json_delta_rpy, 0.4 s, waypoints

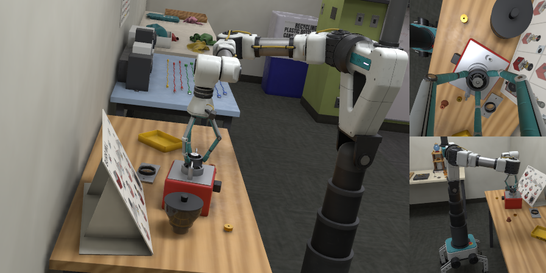R 520 -74 161, -1 0 -100, 95 -33 -1, 51, tips 0 -31 199, 27 16 199, -28 17 199. Base. Camera 923 1397 772, -26 -91 -33, -96 23 14

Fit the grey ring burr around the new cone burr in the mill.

{"arm": {"position": {"x": 0.4, "y": 0.2, "z": -17.0}, "rotation": {"roll": 0.1, "pitch": -0.2, "yaw": 0.0}, "grip": 0.21, "thumb": {"thumb_x": 0.0, "thumb_y": 23.3, "thumb_z": -6.1}, "index": {"index_x": -30.1, "index_y": -18.7, "index_z": -11.0}, "middle": {"middle_x": 31.1, "middle_y": -21.6, "middle_z": -11.9}}, "base": {"forward": 0.1, "left": -0.1, "turn_left": 0.0}}
